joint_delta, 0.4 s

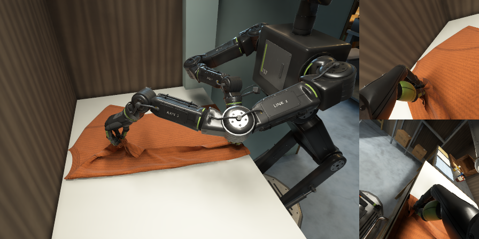R joints 62 18 -87 126 53 -65 18, 245 91 172, 1 0 -100, 2 100 0, 0, tips 12 41 124, 22 49 125, 2 51 127, -13 47 122, -28 49 109. L joints 72 6 -60 48 48 -57 15, 698 15 217, 7 -3 -100, -92 39 -8, 0, tips 17 -38 125, 22 -52 126, 3 -46 125, -12 -47 122, -27 -49 110. Torso joints 403. Base. Camera 633 731 800, -18 -79 -59, -97 23 -1

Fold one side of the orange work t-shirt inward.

R512472511488512486511500t509540476i496477488m503485492r500500500l500500500 L519549515551485439556500t504457476i496527487m502510494r500499500l500500500 B500500500
